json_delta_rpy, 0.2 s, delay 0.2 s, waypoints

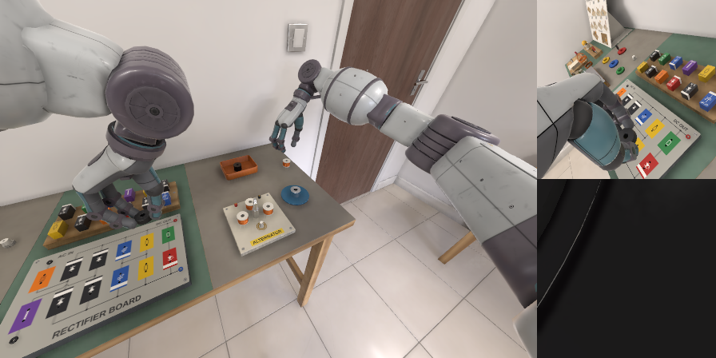R 824 -321 94, 0 -1 -100, -28 96 -1, 40, tips 21 28 153, 30 88 154, 5 88 154. L 563 127 156, 1 -1 -100, -19 -98 0, 20, tips 22 -35 153, 30 -77 154, 6 -75 154. Base. Head -20 39. Camera 255 -30 433, 73 -27 -63, -35 -94 0

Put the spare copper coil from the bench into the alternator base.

{"right": {"position": {"x": 0.9, "y": -0.3, "z": -1.0}, "rotation": {"roll": 0.0, "pitch": 0.0, "yaw": -2.5}, "thumb": {"thumb_x": 0.2, "thumb_y": -0.4, "thumb_z": 0.0}, "index": {"index_x": 0.0, "index_y": 0.1, "index_z": 0.0}, "middle": {"middle_x": 0.0, "middle_y": 0.4, "middle_z": -0.1}}, "left": {"position": {"x": -0.1, "y": -0.2, "z": 0.2}, "rotation": {"roll": -0.2, "pitch": 0.2, "yaw": 0.5}, "grip": 0.05, "thumb": {"thumb_x": 1.6, "thumb_y": -12.1, "thumb_z": -3.0}, "index": {"index_x": -0.7, "index_y": 8.2, "index_z": -2.5}, "middle": {"middle_x": 0.3, "middle_y": 3.8, "middle_z": -1.8}}, "base": {"forward": 0.1, "left": 0.0, "turn_left": 0.0}}
